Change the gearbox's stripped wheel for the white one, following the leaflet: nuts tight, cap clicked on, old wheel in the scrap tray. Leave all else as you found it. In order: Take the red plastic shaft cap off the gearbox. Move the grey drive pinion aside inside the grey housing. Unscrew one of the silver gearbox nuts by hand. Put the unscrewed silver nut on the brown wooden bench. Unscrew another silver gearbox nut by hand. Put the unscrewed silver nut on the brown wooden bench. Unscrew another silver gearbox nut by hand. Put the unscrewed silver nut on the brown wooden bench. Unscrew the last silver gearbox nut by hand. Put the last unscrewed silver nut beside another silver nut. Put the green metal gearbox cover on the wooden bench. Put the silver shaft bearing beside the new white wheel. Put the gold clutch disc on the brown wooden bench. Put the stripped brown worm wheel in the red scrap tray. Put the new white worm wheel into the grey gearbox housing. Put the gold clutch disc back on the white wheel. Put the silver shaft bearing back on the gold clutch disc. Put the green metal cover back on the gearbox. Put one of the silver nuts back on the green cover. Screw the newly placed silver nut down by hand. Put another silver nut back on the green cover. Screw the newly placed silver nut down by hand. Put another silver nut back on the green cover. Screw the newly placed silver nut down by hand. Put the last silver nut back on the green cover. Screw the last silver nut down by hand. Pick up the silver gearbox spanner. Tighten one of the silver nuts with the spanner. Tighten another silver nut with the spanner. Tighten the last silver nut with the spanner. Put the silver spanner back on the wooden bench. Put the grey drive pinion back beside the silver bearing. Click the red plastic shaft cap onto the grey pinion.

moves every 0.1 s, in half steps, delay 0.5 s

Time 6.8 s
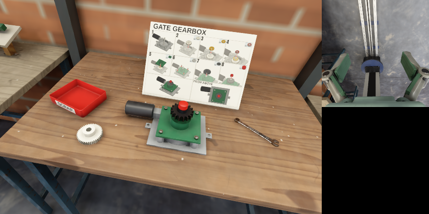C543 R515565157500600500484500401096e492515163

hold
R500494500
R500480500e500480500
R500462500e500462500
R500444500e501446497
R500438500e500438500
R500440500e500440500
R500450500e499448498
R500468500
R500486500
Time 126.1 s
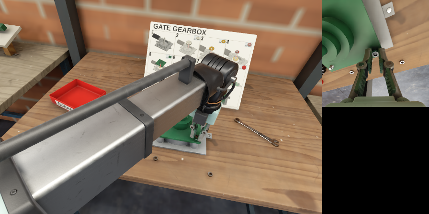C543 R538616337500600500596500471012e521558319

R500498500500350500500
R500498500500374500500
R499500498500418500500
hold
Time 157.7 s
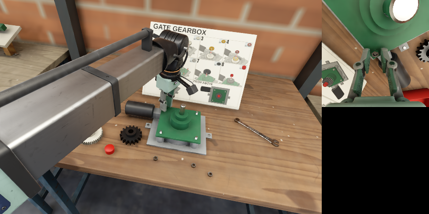C543 R514616370500600500415500447022e501559349

hold
hold
R500498500500470500500
R500498500500426500500
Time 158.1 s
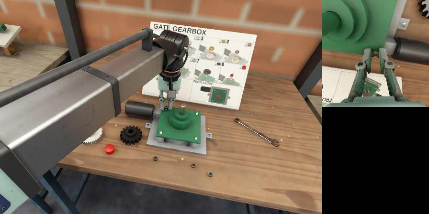C543 R514616370500600500400500501013e501559349

R500498500500386500500
R500498500500362500500
R500498500500354500500
R500498500500350500500
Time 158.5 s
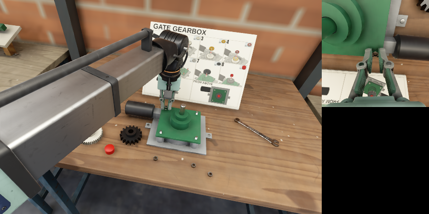C543 R514616370500600500400500500012e501559349

R500498500500350500500
R500498500500348500500
R500498500500348500500
R500498500500348500500
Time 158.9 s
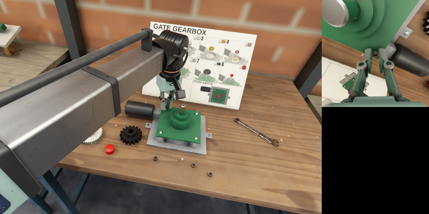C543 R514616370500600500422500437012e501559349

R500498500500350500500
R500498500500350500500
R500498500500350500500
R499498498499348498500
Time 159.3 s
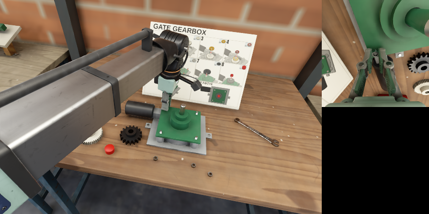C543 R514616370500600500494500400012e501559349

R499498498499348498500
R499498498500348500500
R499498498500350500500
R499498498500350500500
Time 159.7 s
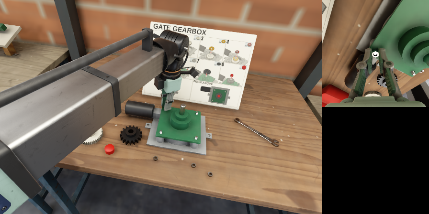C543 R514616370500600500570500429012e501559349

R500498500500350500500
R500498500500348500500
R500498500500348500500
R500498500500348500500
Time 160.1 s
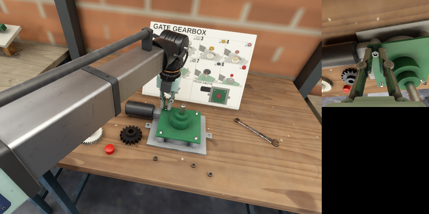C543 R514616370500600500600500504012e501559349

R500498500500378500500
R500500500500422500500
hold
hold
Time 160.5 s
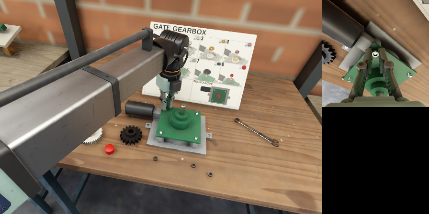C543 R514616370500600500572500570012e501558349

hold
hold
R500486500
R499470498500502500500
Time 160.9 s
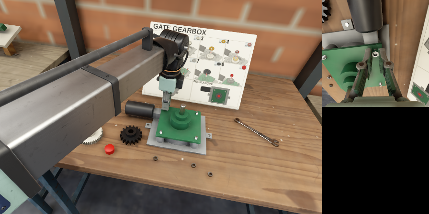C543 R514616370500600500516500599012e501558349

R501448494500506500500
R501432484500510500500
R504414461500518500500
R506406432500528500500
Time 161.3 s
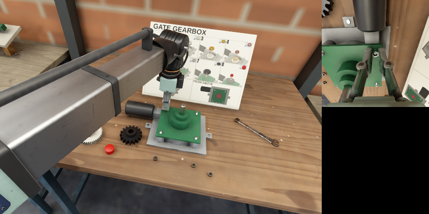C543 R514616370500600500514500599012e501558349

R510416398500536500500
R513440374500544500500
R513478362500548500500
R516514358500552500500
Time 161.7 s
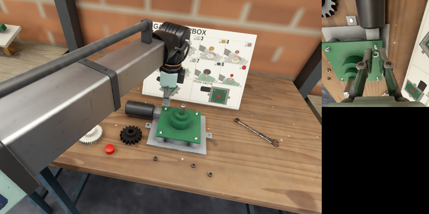C543 R514608369500600500518500598012e501550347

R514550366498552501500
R513578379497550499500
R511604397497546499500
R510618415499540498500
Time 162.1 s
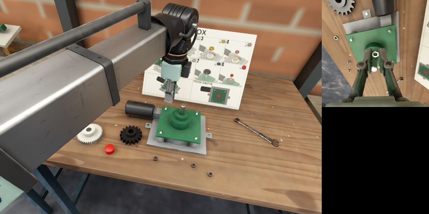C543 R515595353500600501537500593012e501540330

R507618439500530500500
R504608463500522500500
R502586482
R500564493
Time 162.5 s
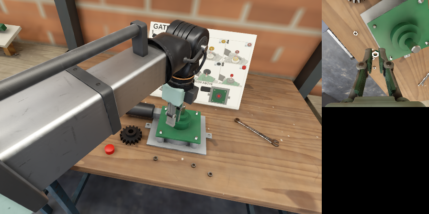C543 R518605330500600500564500577012e502549311

R501544497
R500528500
hold
R500506500
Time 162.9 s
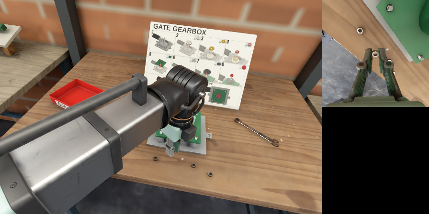C543 R518623322500600500575500567012e502564304

hold
hold
R500502500500500500511
hold
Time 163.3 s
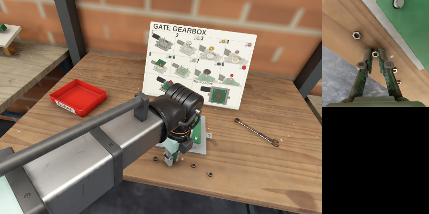C543 R518629322500600500575500566012e502569304

hold
R500500500
R500490500
R500472500
R500450500500504500539
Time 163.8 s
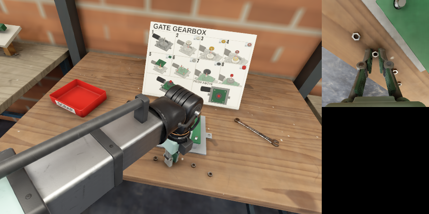C543 R518629322500600500575500566020e502569303

R501428502500512500500
R502406506500524500500
R503382515500538500500
R506368530500550500500
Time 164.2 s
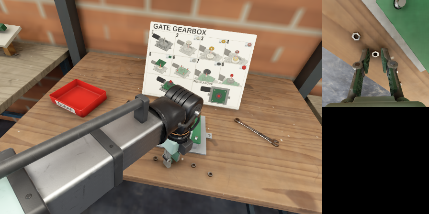C543 R518627322500600500575500566027e502568303

R510362546500562500500
R513374569500570500500
R519394591500574500500
R523430611500572500500
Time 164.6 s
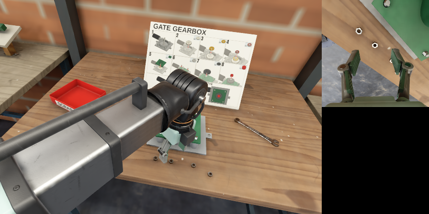C543 R519611323500600500584500555063e502557304

R528468624500568500500
R525504614500556500500
R521528590500544500500
R513534557501528502500
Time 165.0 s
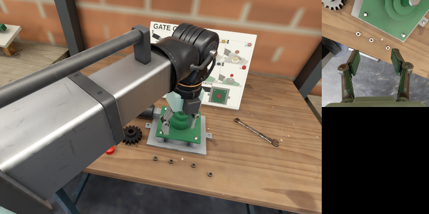C543 R521592334500600500598500520063e504540313

R506526530
hold
R499504503500502500500
hold
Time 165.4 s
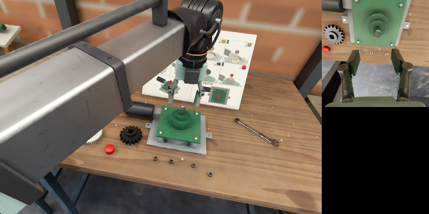C543 R525592351500600500599500490063e510537330

R500500500
R500508500
R500544500
R500584500
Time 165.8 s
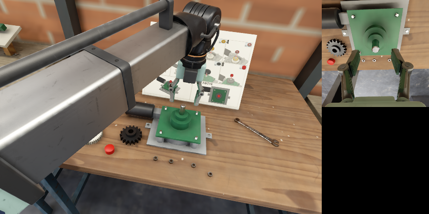C543 R526594354500600500599500485063e511540334

R500590500
R501570502
R500542500
R500524500
R500514500
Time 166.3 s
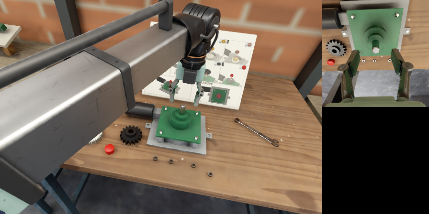C543 R526598354500600500599500485063e511545334

hold
hold
R500500500500500500460
R500500500500500500460
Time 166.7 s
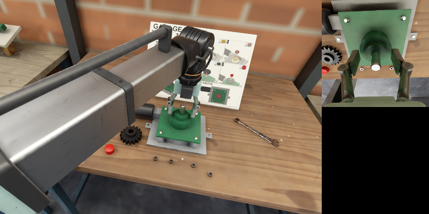C543 R526609354500600500599500485063e511553334

R500500500500500500460
R500500500500500500460
R500500500500500500490
R500500500500500500490
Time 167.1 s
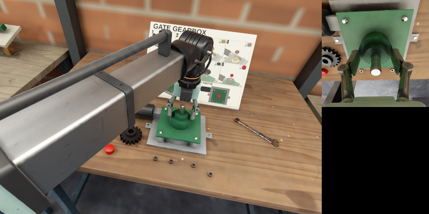C543 R526610354500600500599500485063e511553334

R500498500500500500490
R500484500
R500464500
R500428500
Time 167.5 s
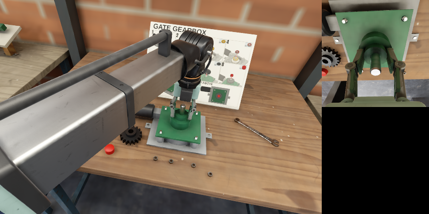C543 R526610354500600500599500485044e511553334

R499394498
R500370500
R503366498
R522386490
R548414479
R580446464
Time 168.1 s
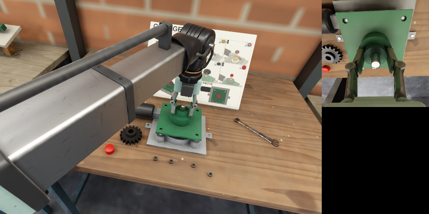C543 R526599354500600500599500485044e511546334

R605472454
R619500447
R623522446
R617546448
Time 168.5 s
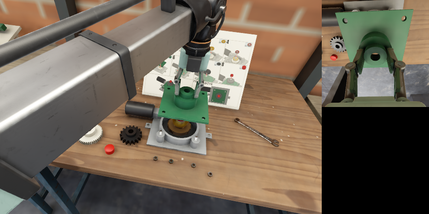C543 R529583352500600500599500485044e513530333

R612564451
R605580454
R598590456
R589598460
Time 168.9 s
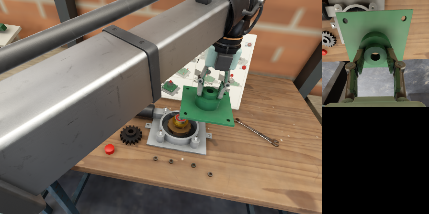C543 R546581345499600500599500485044e529528327

R581602463
R570602468
R558598475
R537580484
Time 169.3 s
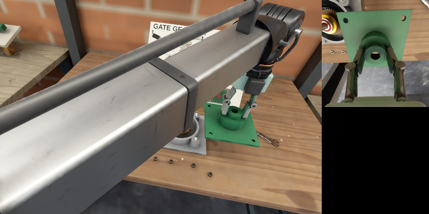C543 R563593337500600500599500485044e545539321

R519558492
R505538497
R501522497
hold
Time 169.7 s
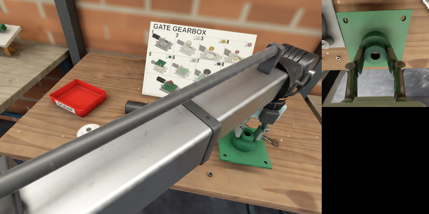C543 R577612331500600500599500485044e556554316

hold
hold
hold
R499502498500500500514
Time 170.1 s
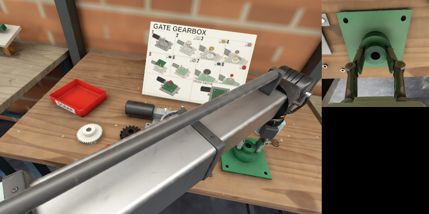C543 R578619331500600500599500485044e558561316

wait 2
R500500500
R500496500
R501482502
R498464501
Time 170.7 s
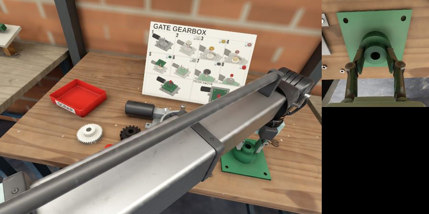C543 R578619330500600500599500485051e558561315

R484444509
R464430515
R431422531
R402422541
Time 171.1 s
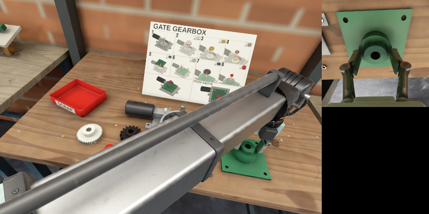C543 R578618330500600500599500485058e558561315

R380428552
R368436555
R363446559
R360454561
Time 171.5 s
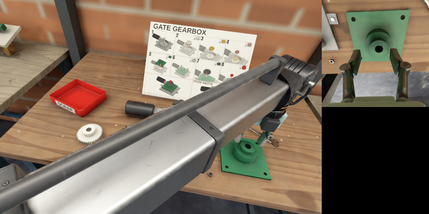C543 R573609332500600500599500485058e554552317

R360464561
R363474559
R388492549
R416506537
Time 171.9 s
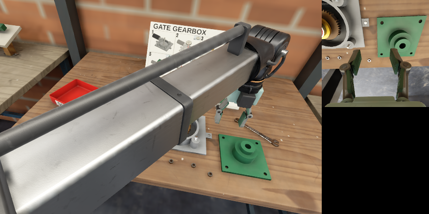C543 R551597342500600500599500485058e535543324

R452510521
hold
hold
hold
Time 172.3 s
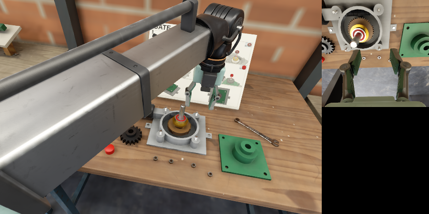C543 R532593351500600500599500485058e516539332

hold
R500532500
R500562500
R500588500
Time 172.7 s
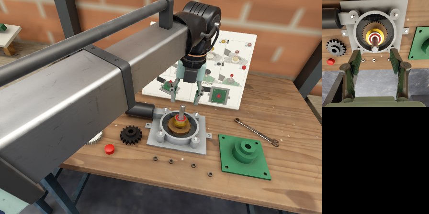C543 R526594354500600500599500485058e511540334

R500592500
R500578500
R500560500
R500538500
R500524500500500500460
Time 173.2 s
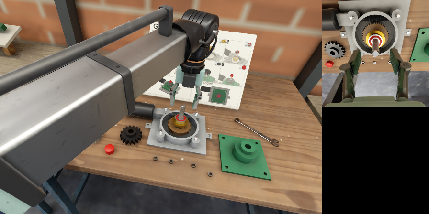C543 R526602354500600500599500485058e511546334

R500512500500500500460
R500506500500500500460
R500502500500500500460
R500500500500500500461
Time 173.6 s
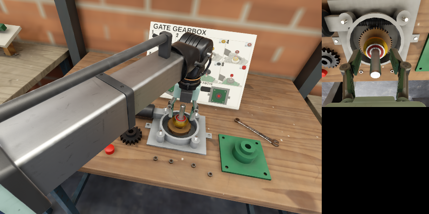C543 R526613354500600500599500485058e511556334

hold
R500498500
R500488500
R500474500
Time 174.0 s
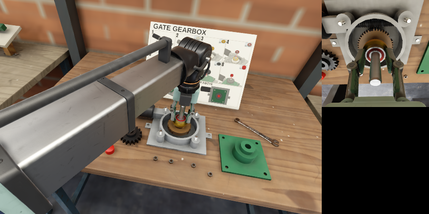C543 R526614354500600500599500485039e511557334

R500446500
R500420500
R500402500
R494396499
R472418502
R443446506
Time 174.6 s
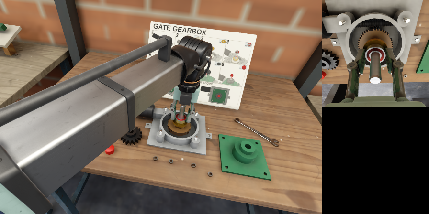C543 R526611354500600500599500485039e511554334

R400482511
R367508515
R345530515
R336546516
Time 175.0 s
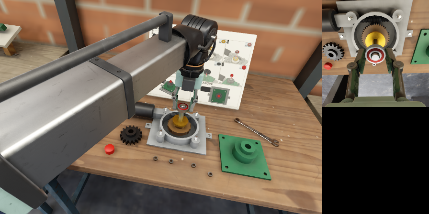C543 R525595354500600500599500485039e510541334

R338562515
R342574515
R352590515
R365602513
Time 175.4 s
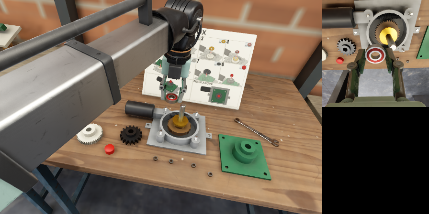C543 R510594356500600500599500485039e493540335

R395612510
R427610507
R459592504
R481570501
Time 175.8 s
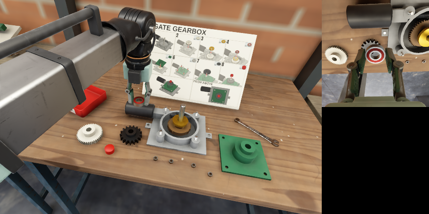C543 R481606359500600500599500485039e471550336

R493544500
R497528499
R500514500
hold
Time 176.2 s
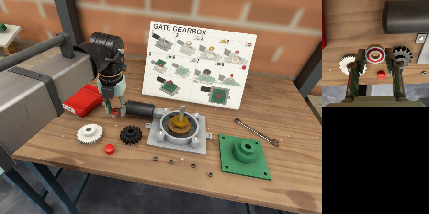C543 R468621360500600500599500485039e459564337

hold
hold
hold
hold
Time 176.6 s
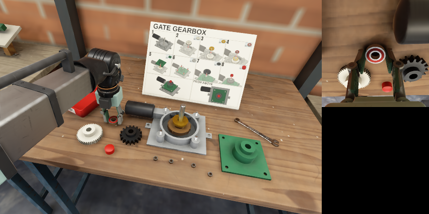C543 R466629360500600500599500485039e458569337

R500500500500500500516
hold
hold
hold
hold
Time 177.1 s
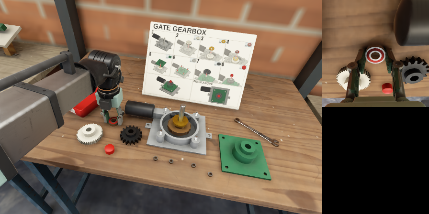C543 R466629360500600500599500485038e458570337

hold
R500492500
R500474500
R509454499500500500518
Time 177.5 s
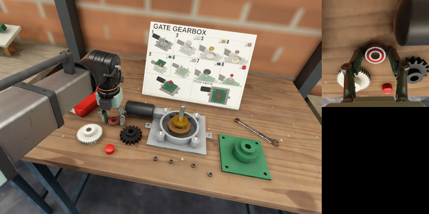C543 R466629360500600500599500485054e458570337

R522436497
R544420496
R566404493
R586396491
R602394490
R613400487
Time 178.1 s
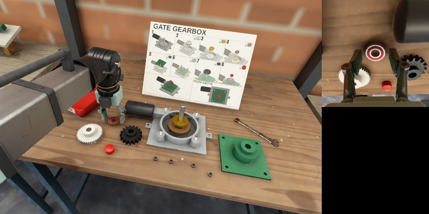C543 R467625360500600500599500485056e459565337

R623410488
R632424486
R639442486
R643462486
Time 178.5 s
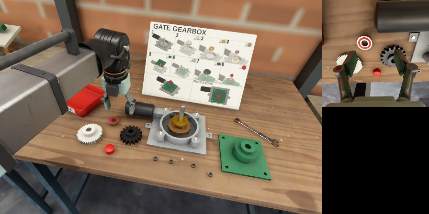C543 R477610359500600500599500485072e470551336

R645484485
R631502485
R606516487
R572520491
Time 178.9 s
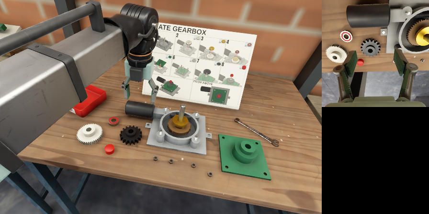C543 R497595357499600500599501485072e488540335

hold
R516508499
hold
hold
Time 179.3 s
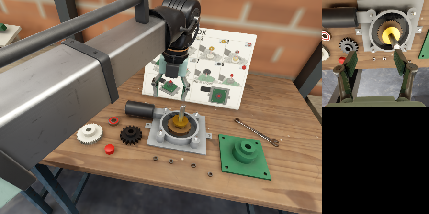C543 R519593354499600500599501485072e507539334

hold
R500534500
R500568500
R500598500
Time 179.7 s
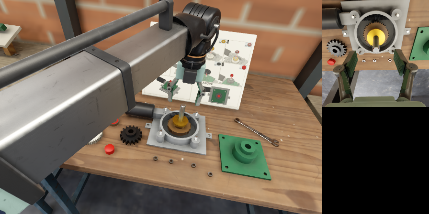C543 R526595354500600500599500485072e511540334

R501602502
R500586500
R500564500
R500540500
